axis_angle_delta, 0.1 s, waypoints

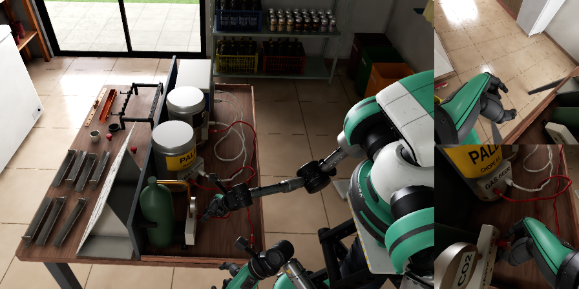R 548 -94 91, 63 28 -72, -10 -90 -43, 16, tips 14 26 124, 15 71 126, 7 43 70, -10 41 60, -22 40 55. L 487 163 163, 53 -51 -68, -33 -86 38, 28, tips 15 -17 125, 15 -76 126, 7 -44 74, -10 -40 66, -21 -39 60. Base. Camera 478 601 1080, 3 -73 -68, -100 -4 0

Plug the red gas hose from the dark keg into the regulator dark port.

right position: 0.0 0.0 0.0; rotation: 0.40 -0.88 -0.26 0.4; gripper: 1.6; thumb: 0.1 -0.1 0.0; index: 0.0 -0.2 0.0; middle: -0.1 0.1 0.4; ring: 0.0 -0.1 0.5; little: 0.0 -0.1 0.2
left position: 0.0 0.0 0.0; gripper: 2.8; thumb: 0.0 0.0 0.0; index: 0.0 0.0 0.0; middle: 0.0 0.0 0.0; little: 0.0 0.0 0.0
base: 0.0 -0.1 0.0
